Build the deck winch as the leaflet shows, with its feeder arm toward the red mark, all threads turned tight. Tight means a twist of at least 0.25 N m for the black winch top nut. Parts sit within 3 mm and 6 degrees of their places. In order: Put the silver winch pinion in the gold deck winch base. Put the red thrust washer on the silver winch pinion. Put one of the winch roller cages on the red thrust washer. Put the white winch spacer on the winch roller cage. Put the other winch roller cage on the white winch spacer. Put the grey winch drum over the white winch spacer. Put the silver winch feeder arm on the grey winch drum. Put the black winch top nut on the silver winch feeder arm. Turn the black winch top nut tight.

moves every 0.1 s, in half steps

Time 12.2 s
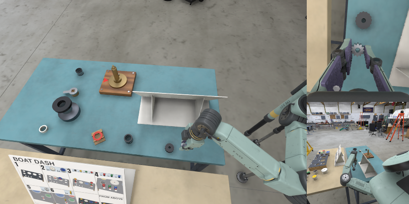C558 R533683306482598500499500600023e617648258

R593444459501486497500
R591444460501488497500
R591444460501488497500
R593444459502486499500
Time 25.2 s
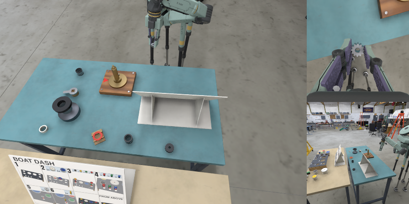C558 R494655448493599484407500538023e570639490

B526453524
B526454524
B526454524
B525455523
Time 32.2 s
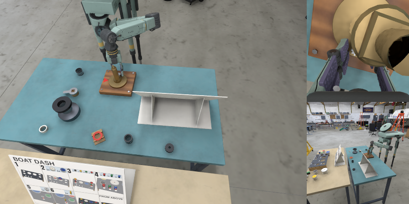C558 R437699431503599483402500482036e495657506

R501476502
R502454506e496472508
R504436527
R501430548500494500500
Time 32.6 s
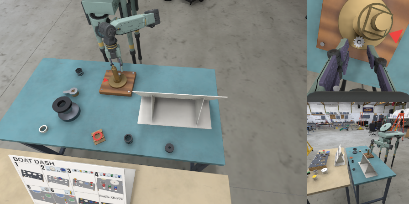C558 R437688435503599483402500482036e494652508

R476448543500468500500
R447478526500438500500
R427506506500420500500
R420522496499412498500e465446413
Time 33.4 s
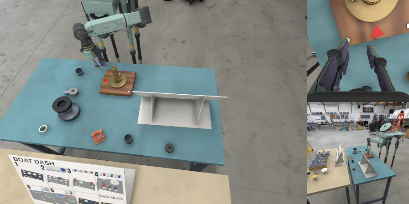C558 R409690437519598495472501404035e480635482

R427524492499420498500e447504403
R434522492499428498500e451510417
R451518492498446501500
R468512495498464501500
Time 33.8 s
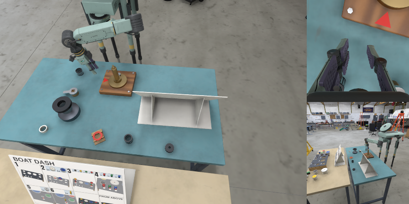C558 R397695435520598504518500402035e470635465

R486504500498482501500
hold
R500500500
hold
hold
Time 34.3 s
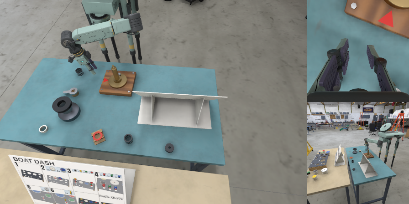C558 R395695435520598504523500403036e468633464

B505506503
B513515506
B520524510
B523528512
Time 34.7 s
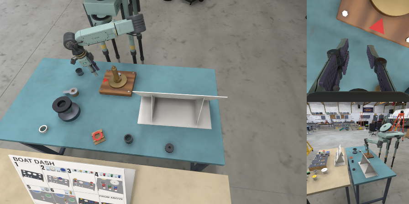C558 R402695430520598504524499403036e474633460

B521527511
B515519507
hold
hold
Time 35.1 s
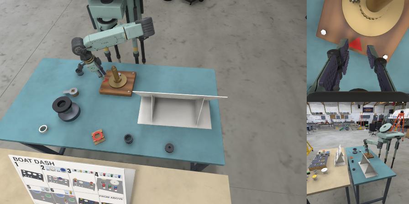C558 R413695422519598505526500404036e484634454

hold
hold
hold
hold
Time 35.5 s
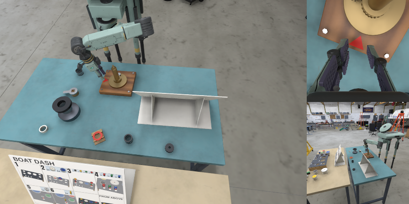C558 R412695422520598505526500404036e484634454

R501500497500496500540
R502500477500478500500e498520482
R503500454500454500500e493526471
R505502429502428499500e480508470
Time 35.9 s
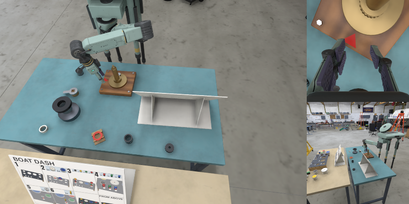C558 R413695416518598509547500412052e483637451

R505500412502408499500e469490472
R508500401501398497500e464488471
R507500396501394497500e471518461
R506500395502392499500e474530457
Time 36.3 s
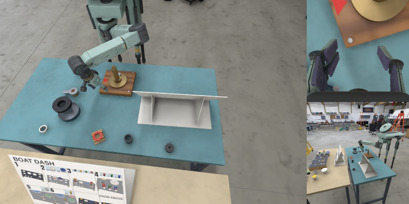C558 R414695395507597522595500468076e477637444

R506500395502392499500
R507500396500394500500
R506500395499394498500
R505502393500392500500
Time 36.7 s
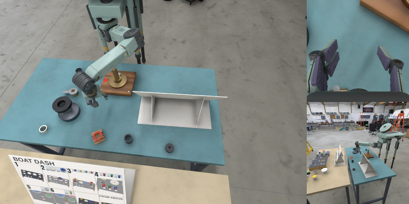C558 R415695373490597523590499543075e470640437

R505504393500394500500
R508508393498392501500
R506512395498394501500
R506514395497394502500
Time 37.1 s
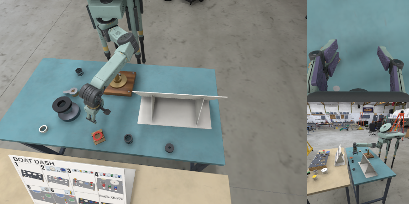C558 R416697351476597510533498594076e462643430

R505516393497392502500
R505518405497402502500
R504518417497416502500
R504514435497436502500
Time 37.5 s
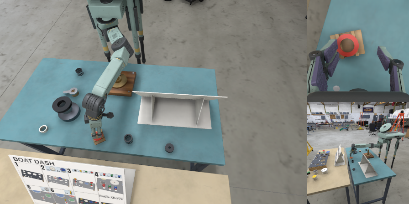C558 R418701332474596492468499595076e454646425

R502510457497458499500
R503504479497478499500
R500500493
hold
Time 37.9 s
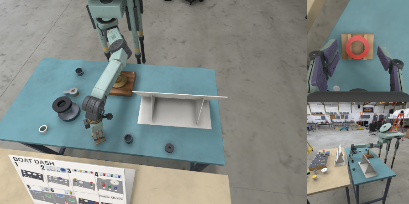C558 R418702328475596488455500589076e452647424

hold
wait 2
R500514500
R501528502
R501532502
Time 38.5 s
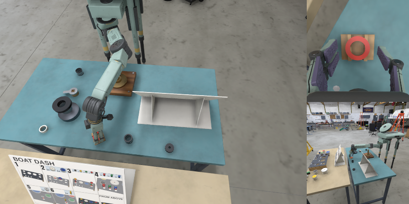C558 R418704328476596488455500589075e452648424

R503522501
R502512499
hold
hold
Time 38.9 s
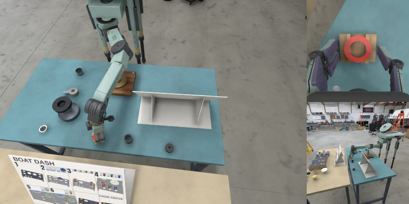C558 R418707328475596488455500589076e453650424

R498500501500500500472
hold
hold
hold
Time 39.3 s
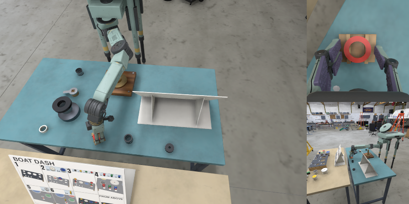C558 R418707328475596488455500589060e453649424

hold
hold
hold
hold
R502500499500500500494
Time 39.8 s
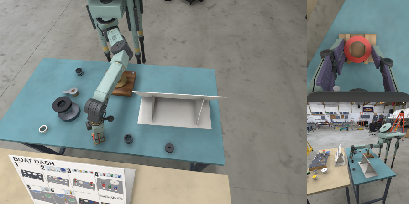C558 R418707328475596488455500589052e453649424

hold
R500502500
hold
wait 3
R501478504500504500500
